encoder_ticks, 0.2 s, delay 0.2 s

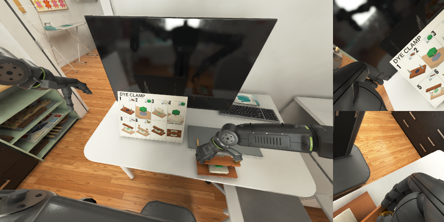R joints 93 46 -125 116 99 -44 -55, 368 -139 101, 9 -21 -97, -39 89 -23, 14, tips 12 26 105, 18 51 105, 3 53 105, -11 54 103, -23 54 92. L joints 33 118 -26 125 99 -50 26, 402 402 382, 0 0 -100, -100 0 0, 81, tips 13 10 103, 18 -89 104, 3 -90 105, -11 -90 102, -24 -88 86. Torso joints 741. Base. Camera 131 15 663, 69 12 -72, 17 -99 0
3105,2570,630,3367,3171,1548,1427,14,12,26,105,18,51,105,3,53,105,-11,54,103,-23,54,92,2418,3387,1751,3469,3174,1477,2346,81,13,10,103,18,-89,104,3,-90,105,-11,-90,102,-24,-88,86,741,0,0,2048

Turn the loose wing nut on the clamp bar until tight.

2960,2655,760,3506,2592,1477,2517,10,13,28,105,18,51,105,3,51,105,-11,52,101,-23,54,92,2412,3391,1755,3470,3176,1482,2347,81,13,10,103,18,-89,104,3,-90,105,-11,-90,102,-24,-88,86,741,0,0,2048
